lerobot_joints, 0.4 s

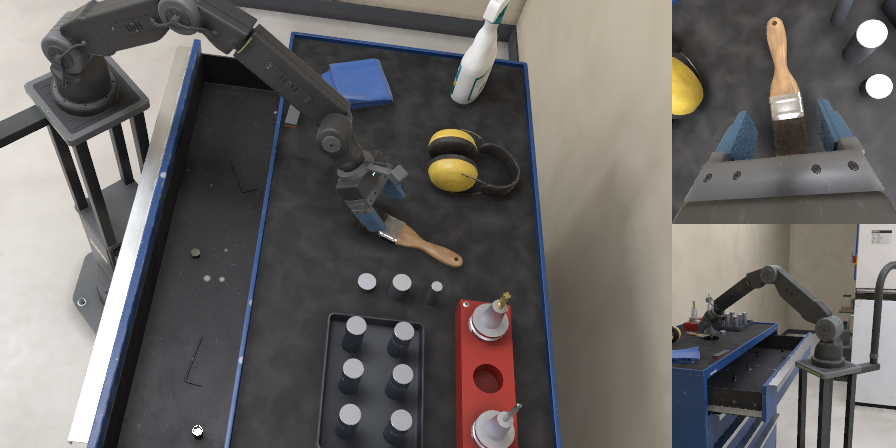R joints -29 48 74 -16 17 -159, 615 274 972, 62 25 -74, 38 -92 0, 74. Camera 1051 -367 2084, -35 41 -84, 65 76 10
{"j1.pos": -29.2, "j2.pos": 48.0, "j3.pos": 74.3, "j4.pos": -16.3, "j5.pos": 16.7, "j6.pos": -159.3, "grip.pos": 79}

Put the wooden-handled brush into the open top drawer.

{"j1.pos": -28.7, "j2.pos": 56.8, "j3.pos": 63.1, "j4.pos": -13.4, "j5.pos": 18.9, "j6.pos": -162.6, "grip.pos": 79}
